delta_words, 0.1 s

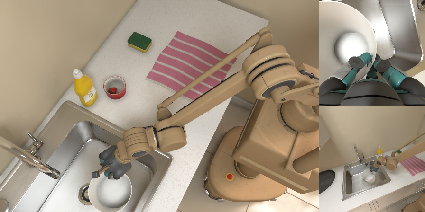R -175 961 204, -51 84 -17, -22 6 97, 0, tips 0 -13 120, 7 4 118, -7 4 119. Camera 1941, 0 91 42, 100 0 0

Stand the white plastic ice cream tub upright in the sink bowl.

R left 22 down 52 near 17 tipnear 3 ccw 1 open 17t500525478i474485468m526485467
